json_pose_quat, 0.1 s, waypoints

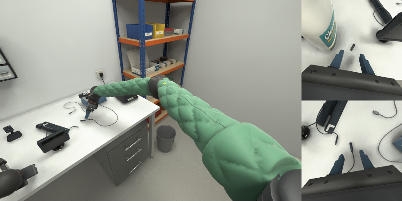R 1020 66 806, 9 51 -85, 98 -18 0, 48. L 688 354 796, 66 15 -74, 22 -98 0, 48. Base. Camera 145 -34 1435, 75 -37 -56, -44 -90 1
{"right": {"position": [1.020, 0.066, 0.806], "rotation": [0.173, -0.739, -0.617, -0.208], "gripper": 0.048}, "left": {"position": [0.688, 0.354, 0.796], "rotation": [0.040, -0.926, -0.103, -0.361], "gripper": 0.048}, "base": [0.000, 0.000, 0.000]}

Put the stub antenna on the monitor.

{"right": {"position": [1.021, 0.067, 0.806], "rotation": [0.175, -0.738, -0.617, -0.208]}, "left": {"position": [0.690, 0.355, 0.795], "rotation": [0.034, -0.922, -0.091, -0.375], "gripper": 0.024}, "base": [0.000, 0.000, -0.001]}
